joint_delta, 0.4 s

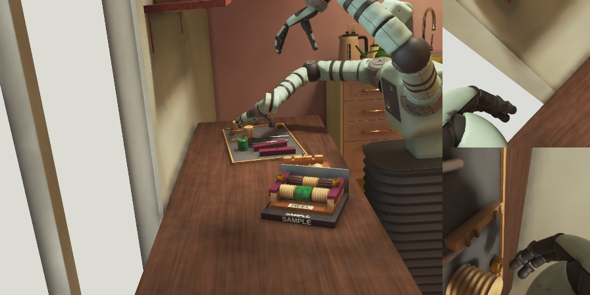R joints 88 56 -87 90 64 -104 76, 635 -326 68, 3 -79 -62, 100 4 0, 55, tips 13 6 104, 20 73 105, 5 73 105. L joints 131 87 -70 85 142 -125 74, 472 338 464, 0 0 -100, -100 0 0, 81, tips 13 10 103, 18 -89 104, 3 -90 105. Torso joints 209. Base. Camera 598 1672 625, 8 -95 -31, -100 -5 -8

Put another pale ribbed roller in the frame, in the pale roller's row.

R465490490477452541503487t500507500i500493500m500493500 B500500500
